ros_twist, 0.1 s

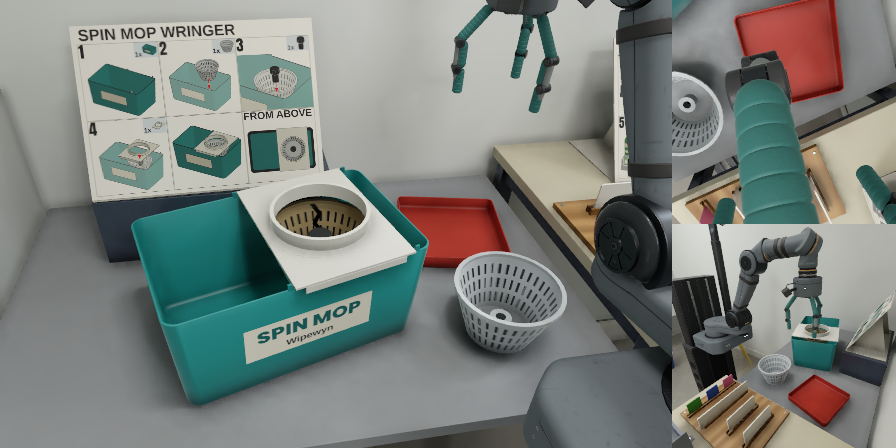R 584 60 347, 4 -1 -100, 94 33 3, 128. Camera -190 466 691, 79 -14 -59, -16 -99 2

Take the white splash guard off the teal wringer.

twist: {linear: {x: -0.028, y: 0.131, z: -0.034}, angular: {x: 0.41, y: 0.05, z: -0.93}}
gripper: {position: 0.114}
